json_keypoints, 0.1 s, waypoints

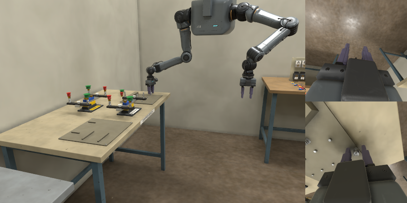R 125 -528 22, 0 0 -100, -99 13 0, 34. L 301 371 137, 0 0 -100, 30 -96 0, 41. Base. Camera 1864 683 544, -79 -54 -28, -56 83 -3
{"right": {"points": [125.7, -528.1, 142.4, 152.4, -531.6, 22.3, 98.4, -524.6, 22.4]}, "left": {"points": [300.3, 370.4, 257.1, 309.7, 341.3, 137.1, 291.6, 399.7, 137.1]}, "base": [0.0, 0.0, 0.000]}

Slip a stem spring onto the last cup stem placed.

{"right": {"points": [126.4, -528.3, 143.4, 140.6, -530.2, 23.3, 111.0, -526.4, 23.5]}, "left": {"points": [300.7, 369.9, 257.0, 309.6, 341.3, 136.9, 291.9, 399.8, 137.2]}, "base": [0.2, -0.8, 0.000]}
